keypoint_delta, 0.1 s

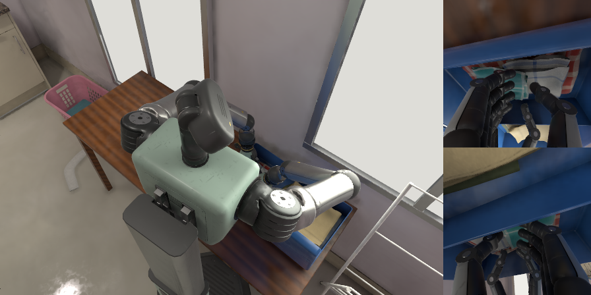R 169 1392 810, -27 91 31, -85 -7 -53, 25, tips 0 -34 145, 23 6 145, 0 9 147, -23 4 144. L 131 1388 888, 8 97 -24, 85 6 53, 26, tips 0 32 145, 23 -11 147, 0 -12 147, -23 -10 147. Base. Camera 1452, 0 80 60, 100 0 0

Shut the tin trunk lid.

R500493501503500502495499497t500500499i500501500m500500500r500500500 L501493501503500502496500497t500503500i500500500m500501500r500501500 B500500500
